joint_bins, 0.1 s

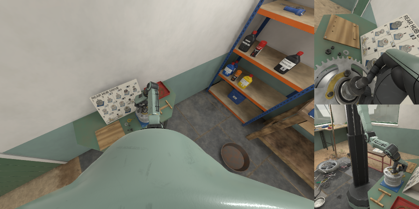R joints 0 25 70 32 -94 -86, 612 103 143, 0 -9 -100, 3 100 -9, 0, tips 22 42 129, 24 69 131, 8 52 79, -13 49 71. Torso joints 827. Base. Head -3 58. Camera 98 -4 992, 53 -3 -85, -5 -100 0

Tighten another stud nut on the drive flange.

128 128 128 128 128 128 0 128 127 128 128 128 128 128 128 127 128 128 128 128 128 128 128 128 128
